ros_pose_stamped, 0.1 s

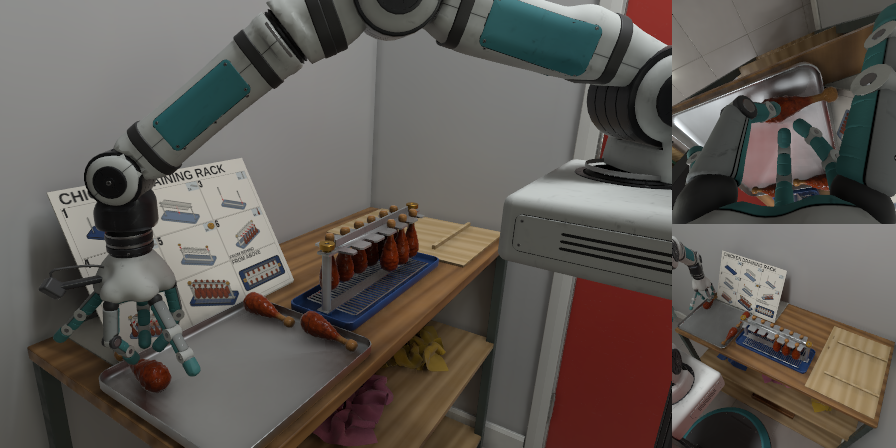R 584 432 850, 0 0 -100, 30 -95 0, 24, tips 0 -20 147, 113 -37 129, 12 16 146, -12 17 146, -113 -36 129. Base. Camera 0 747 1234, 57 -76 -30, -79 -61 2
pose: {position: {x: 0.5839, y: 0.4319, z: 0.8496}, orientation: {x: 0.988, y: 0.153, z: -0.002, w: 0.001}}
gripper: {position: 0.0244}
thumb: {thumb_x: 0.0000, thumb_y: -0.0204, thumb_z: 0.1467}
index: {index_x: 0.1128, index_y: -0.0366, index_z: 0.1293}
middle: {middle_x: 0.0118, middle_y: 0.0161, middle_z: 0.1464}
ring: {ring_x: -0.0117, ring_y: 0.0166, ring_z: 0.1463}
little: {little_x: -0.1127, little_y: -0.0364, little_z: 0.1294}
base: {forward: 0.0000, left: 0.0000, turn_left: 0.000}

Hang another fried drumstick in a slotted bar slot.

pose: {position: {x: 0.5952, y: 0.4331, z: 0.8724}, orientation: {x: 0.991, y: 0.136, z: -0.003, w: 0.001}}
gripper: {position: 0.0243}
thumb: {thumb_x: 0.0000, thumb_y: -0.0197, thumb_z: 0.1460}
index: {index_x: 0.1127, index_y: -0.0365, index_z: 0.1297}
middle: {middle_x: 0.0114, middle_y: 0.0159, middle_z: 0.1465}
ring: {ring_x: -0.0114, ring_y: 0.0163, ring_z: 0.1463}
little: {little_x: -0.1131, little_y: -0.0364, little_z: 0.1292}
base: {forward: 0.0000, left: -0.0002, turn_left: 0.000}
